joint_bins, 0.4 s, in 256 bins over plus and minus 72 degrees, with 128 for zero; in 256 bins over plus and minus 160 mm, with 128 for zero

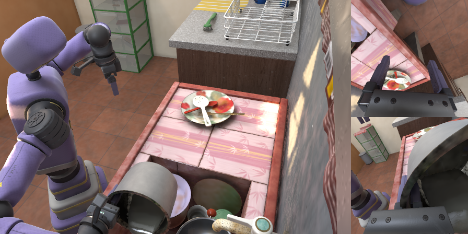R joints 114 138 -111 98 161 -83 91, 183 -363 120, 67 73 -12, 71 -68 -16, 3. L joints 115 11 -68 103 113 -109 99, 276 -25 219, 0 0 -100, 0 100 0, 68. Torso joints 256. Camera 207 -798 721, 26 70 -67, 91 -41 -8

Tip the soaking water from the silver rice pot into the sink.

148 131 122 112 134 111 133 0 128 128 128 128 128 128 128 255 127
